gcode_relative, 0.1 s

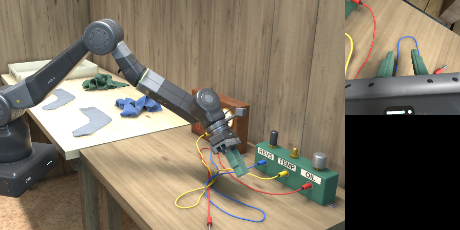R 862 -50 959, 57 -38 -73, -24 -93 29, 34. Base. Camera 923 -1043 1474, -24 91 -34, 97 26 0

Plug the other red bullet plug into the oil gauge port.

G91 G1 X-7.0 Y-10.7 Z-1.1 A1.2 B-0.3 C-4.0 S33.5
